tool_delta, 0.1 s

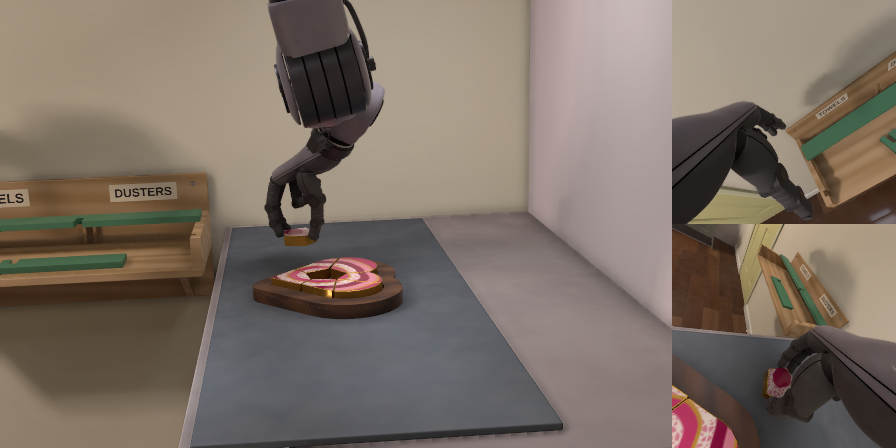R -71 332 1376, 0 100 0, -81 0 59, 44, tips 15 17 124, 23 75 125, 5 76 125, -12 42 57, -28 39 52. L -774 140 1505, 0 100 0, 6 0 -100, 96, tips 15 12 123, 26 -105 124, 5 -106 125, -16 -106 122, -40 -102 103. Camera 404, -1 23 97, 100 4 0

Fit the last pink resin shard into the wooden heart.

R529460501500500493486t500507499i500496500m500496499r500499501l500499501 L500500500500500500500
